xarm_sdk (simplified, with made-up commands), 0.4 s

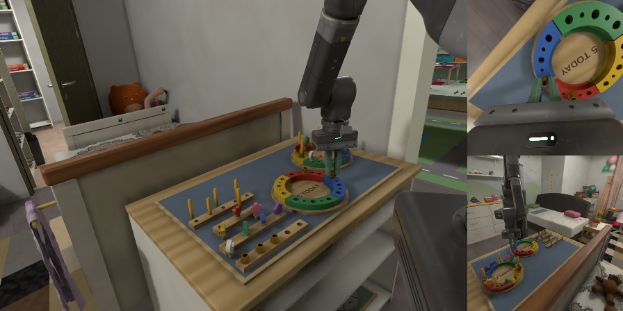R 495 219 60, 0 0 -100, -37 93 0, 13. Base. Camera -276 232 439, 87 32 -39, 31 -95 -9
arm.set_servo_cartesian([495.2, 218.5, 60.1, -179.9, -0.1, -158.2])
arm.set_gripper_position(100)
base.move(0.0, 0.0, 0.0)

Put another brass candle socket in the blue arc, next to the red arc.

arm.set_servo_cartesian([494.0, 218.6, 49.9, -179.9, -0.2, -158.2])
arm.set_gripper_position(0)
